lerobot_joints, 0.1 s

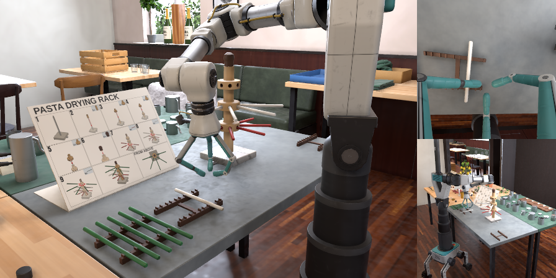R joints 88 34 -113 116 -103 77 44, 340 -101 59, -5 -13 -99, -75 -65 12, 25, tips 0 -19 167, 16 10 168, -16 9 168. Torso joints 368. Base. Camera 81 817 470, 26 -92 -29, -96 -27 -1
{"j1.pos": 87.7, "j2.pos": 33.6, "j3.pos": -113.2, "j4.pos": 116.2, "j5.pos": -102.8, "j6.pos": 77.0, "j7.pos": 44.2, "grip.pos": 14, "thumb_x.pos": 0.0, "thumb_y.pos": -18.7, "thumb_z.pos": 167.3, "index_x.pos": 16.0, "index_y.pos": 9.7, "index_z.pos": 167.9, "middle_x.pos": -16.2, "middle_y.pos": 9.3, "middle_z.pos": 167.6, "t1.pos": 368.1, "forward.pos": 0.0, "left.pos": 0.0, "turn_left.pos": 0.0}

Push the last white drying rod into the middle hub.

{"j1.pos": 85.2, "j2.pos": 29.3, "j3.pos": -114.4, "j4.pos": 109.0, "j5.pos": -102.9, "j6.pos": 73.2, "j7.pos": 24.9, "grip.pos": 14, "thumb_x.pos": 0.0, "thumb_y.pos": -18.5, "thumb_z.pos": 167.3, "index_x.pos": 16.0, "index_y.pos": 9.8, "index_z.pos": 167.8, "middle_x.pos": -16.3, "middle_y.pos": 9.3, "middle_z.pos": 167.6, "t1.pos": 368.5, "forward.pos": 0.0, "left.pos": 0.0, "turn_left.pos": 0.0}
